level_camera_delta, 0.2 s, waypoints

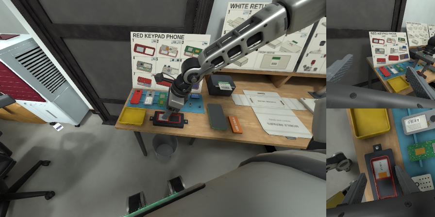R 12 371 301, -36 93 4, 12 0 99, 59. L -392 162 199, 56 7 82, 81 13 -57, 110. Base. Camera 1247, 0 77 64, 100 0 0

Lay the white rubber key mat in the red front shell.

R500462500500500501500 L500501500 B499500500
